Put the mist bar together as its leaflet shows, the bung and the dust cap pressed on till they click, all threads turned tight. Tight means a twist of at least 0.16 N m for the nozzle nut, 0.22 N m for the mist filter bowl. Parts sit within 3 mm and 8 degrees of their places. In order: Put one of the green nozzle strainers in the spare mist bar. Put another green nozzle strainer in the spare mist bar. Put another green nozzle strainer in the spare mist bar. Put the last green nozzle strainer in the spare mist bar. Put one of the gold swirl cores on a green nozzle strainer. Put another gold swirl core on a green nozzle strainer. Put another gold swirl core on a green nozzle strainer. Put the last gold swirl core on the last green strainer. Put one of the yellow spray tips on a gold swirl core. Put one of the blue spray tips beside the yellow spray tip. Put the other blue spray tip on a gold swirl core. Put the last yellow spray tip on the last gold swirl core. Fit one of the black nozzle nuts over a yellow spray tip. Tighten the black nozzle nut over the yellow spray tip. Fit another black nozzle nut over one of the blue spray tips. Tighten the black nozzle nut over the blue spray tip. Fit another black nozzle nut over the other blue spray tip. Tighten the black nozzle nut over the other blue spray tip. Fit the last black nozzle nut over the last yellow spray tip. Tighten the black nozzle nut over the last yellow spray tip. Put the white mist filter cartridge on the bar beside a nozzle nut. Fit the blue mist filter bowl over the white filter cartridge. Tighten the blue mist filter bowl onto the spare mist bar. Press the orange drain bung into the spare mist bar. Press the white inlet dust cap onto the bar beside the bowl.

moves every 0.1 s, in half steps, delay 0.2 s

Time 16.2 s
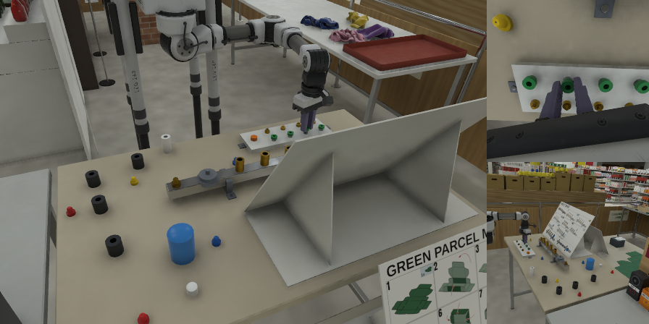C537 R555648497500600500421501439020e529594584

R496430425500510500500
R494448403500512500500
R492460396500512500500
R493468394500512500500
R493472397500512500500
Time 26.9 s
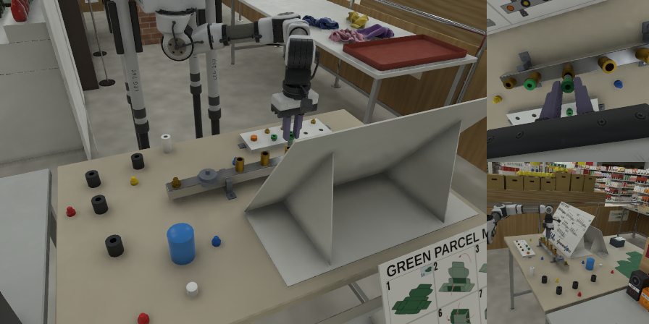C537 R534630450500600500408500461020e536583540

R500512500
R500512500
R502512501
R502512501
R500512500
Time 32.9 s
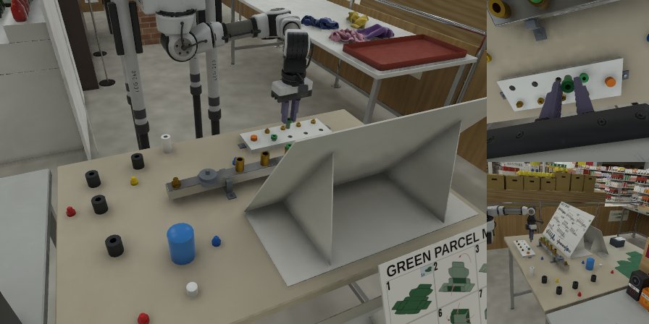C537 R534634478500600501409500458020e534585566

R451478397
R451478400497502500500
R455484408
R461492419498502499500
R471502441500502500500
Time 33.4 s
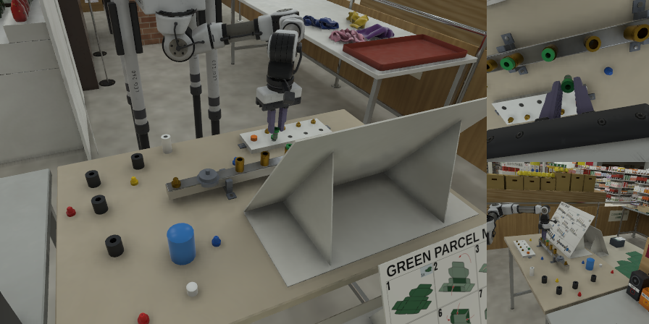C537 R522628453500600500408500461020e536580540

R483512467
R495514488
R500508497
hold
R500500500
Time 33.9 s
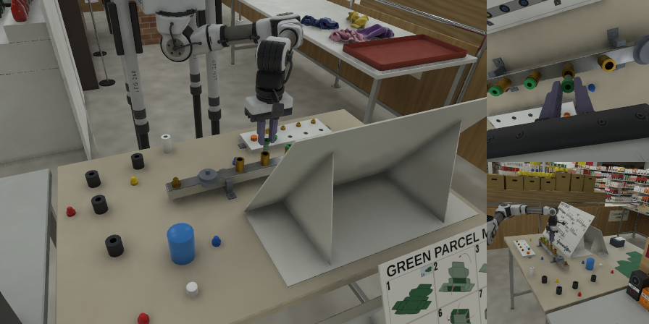C537 R516630443500600500408500462020e535581531

hold
R500500500
R500504500
R500510500
R498512499
R500512500
R500512500
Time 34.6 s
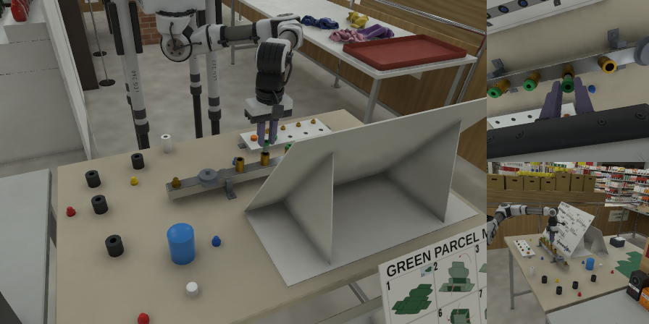C537 R516631443500600500408500462020e535582531

R500514500
R500512500
R500512500
R500512500
R500512500
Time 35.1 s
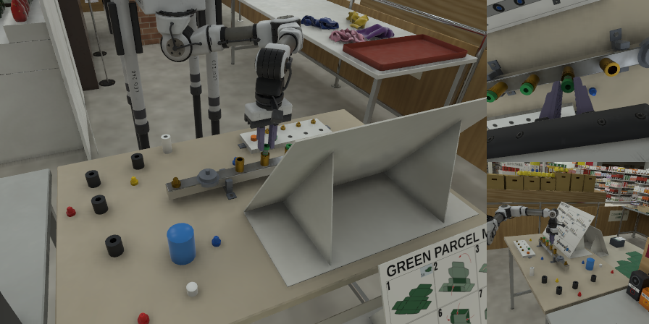C537 R516634443500600500408500462020e535583531

R500512500
R500512500
R500512500
R500510500
hold
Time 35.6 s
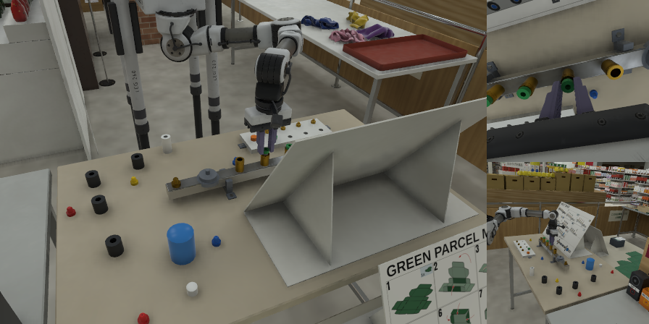C537 R516637443500600500408500462020e535585531

hold
R500502500
hold
hold
R500502500500500500513
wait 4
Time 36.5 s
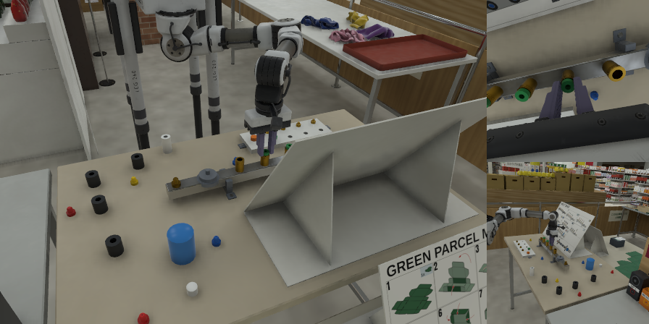C537 R516638443500600500408500462022e535585531

hold
R500492500
R500480500
R503472515
R509472545
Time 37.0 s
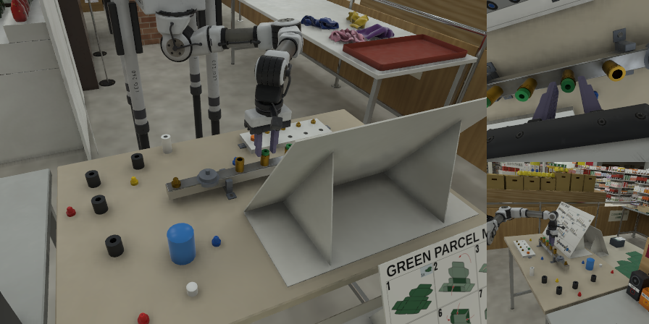C537 R516637443500600500408500462033e535584532

R517484572500500500504
R523506590
R523524599500500500500
R525532603
R524530602
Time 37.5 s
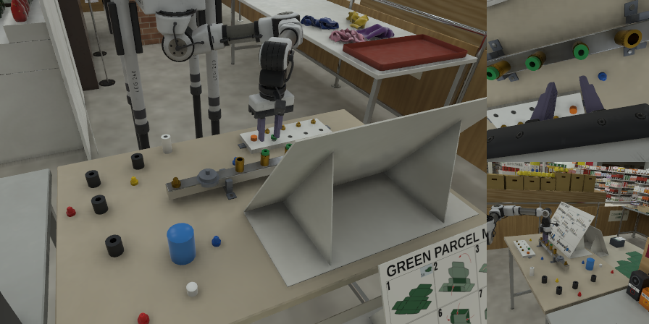C537 R521635460500600500408500462037e536584550

R525532600
R521534589
R515536571
R511534546
R506528524
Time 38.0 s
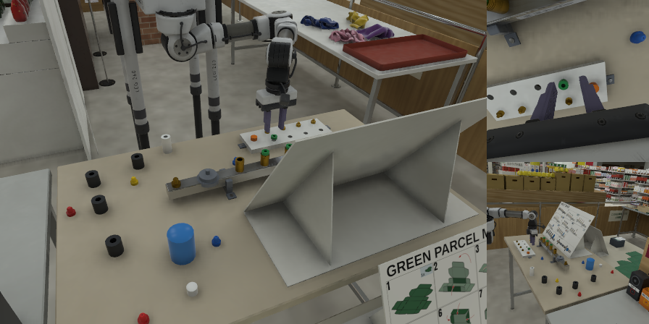C537 R526643483500600500408500462037e532589574

R502520510
hold
hold
hold
R500506500
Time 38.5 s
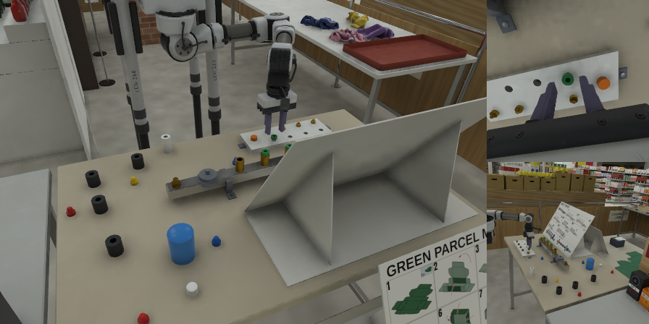C537 R527648486500600500408500462037e531592577

R500514500
R500524500
R500526500
R500522500
R500514500
R500508500
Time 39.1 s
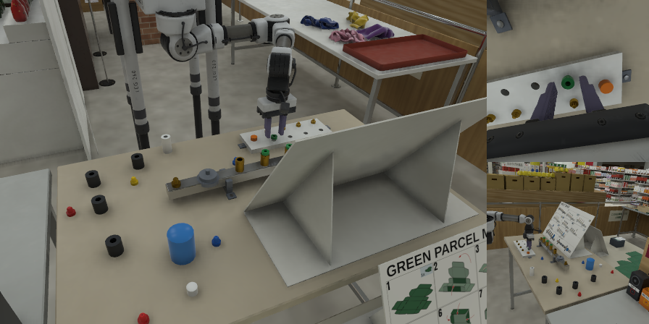C537 R527652486500600500408500462037e532594577

hold
R500500500
R500500500500500500474
hold
hold
hold
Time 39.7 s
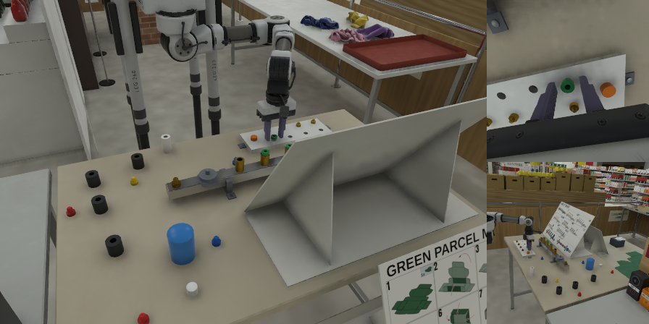C537 R527654486500600500408500462037e532594577

hold
hold
R500496500
R500484500
R498466499
R495440490
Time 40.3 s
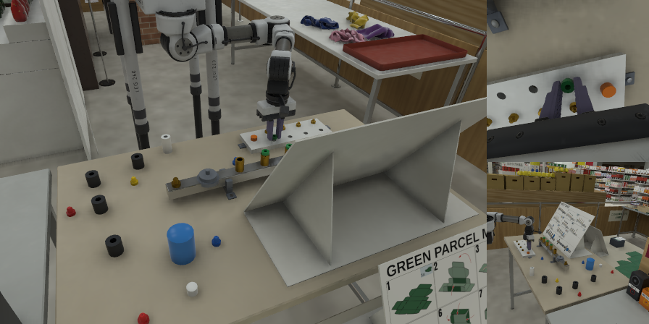C537 R527653486500600500408500462020e532594577

R487420475
R472422447
R458440422
R450460405
R447470399
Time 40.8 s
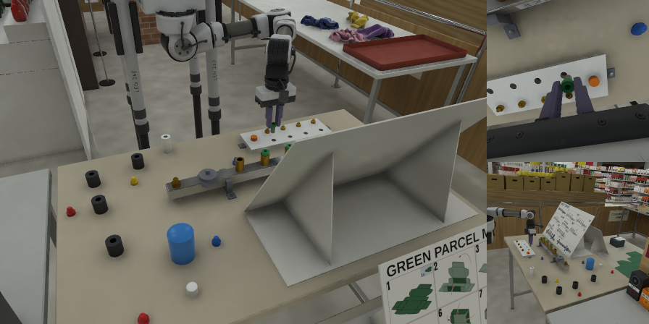C537 R523637479500600500408500462020e534585567

R444476397
R442478398
R444480397
R445480401
R452486412
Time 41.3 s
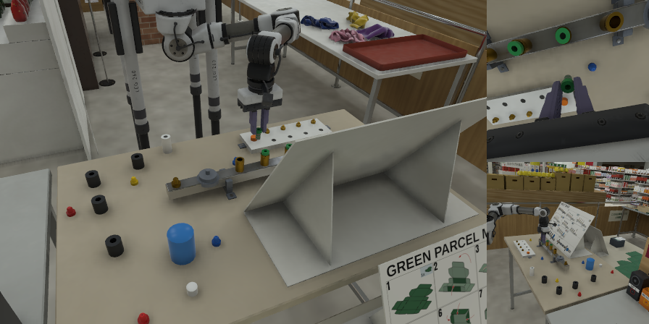C537 R508629451500600501408500462020e535579538

R460496429
R475508452
R487514475
R497512492
hold
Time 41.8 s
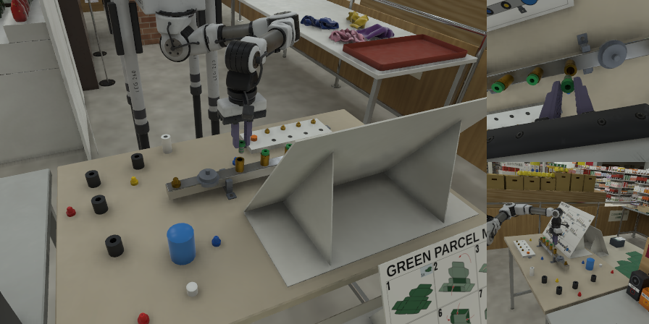C537 R499629436500600501408500462020e532578520

hold
hold
R500502500
R500508503
R500512503
R500512500
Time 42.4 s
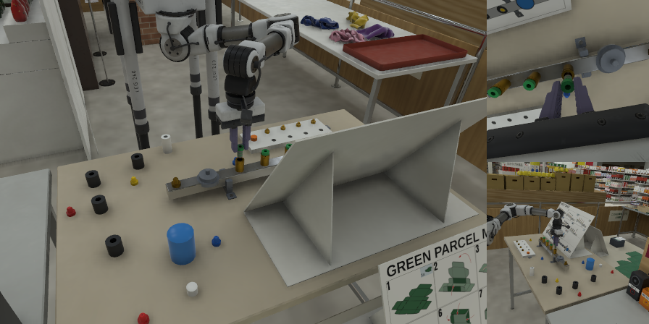C537 R499631436500600500408500462020e532579520

R498512499
R500512500
R500512500
R500512500
R500514500
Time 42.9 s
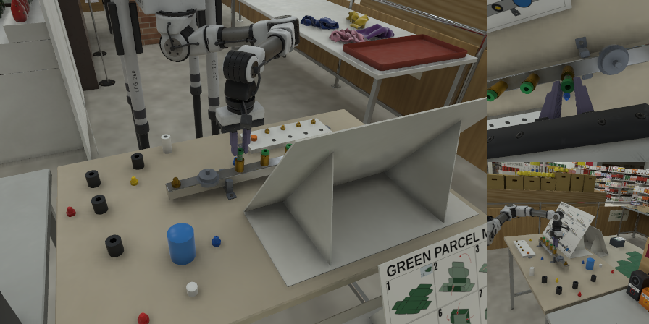C537 R499633436500600500408500462020e532580521

R500512500
R500512500
R500512500
R500512500
R500512500
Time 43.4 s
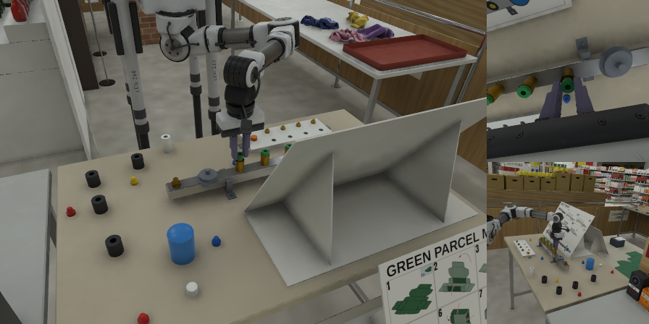C537 R499637436500600500408500462020e532582520

R500510500
hold
hold
R500504500500500500513
hold
hold
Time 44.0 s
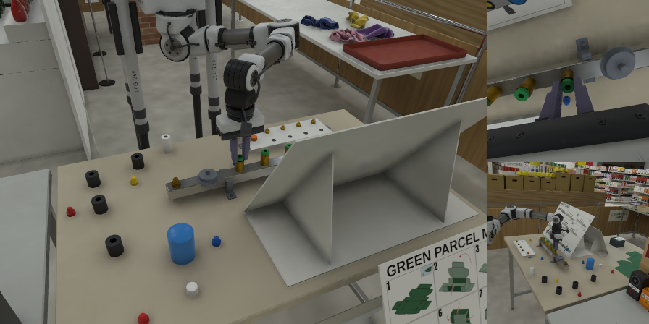C537 R499638436500600500408500462020e532582520

hold
R500492500
R502476501
R513466516
R532468546500496500500
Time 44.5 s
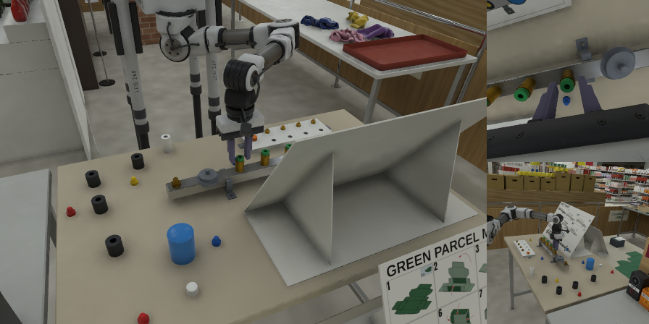C537 R499637436500600500408500462033e532582521

R551480575500492500500
R564498591500490500500
R566512596500492500500
R567520597502492501500
R566518598502492501500
